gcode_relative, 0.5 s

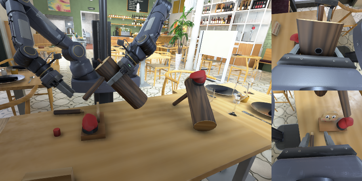R 404 -216 916, 15 68 -72, 99 -8 14, 50. L 452 -47 985, -5 -73 -68, -99 13 -6, 90. Base. Camera 1088 -156 1188, -87 32 -36, 33 94 5

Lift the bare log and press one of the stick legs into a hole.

T1 G91 G1 X-18.3 Y-3.7 Z-63.4 A-10.7 B7.1 C-5.1 S50.1
T2 G91 G1 X0.0 Y0.3 Z-0.3 A0.0 B0.0 C0.0 S79.8
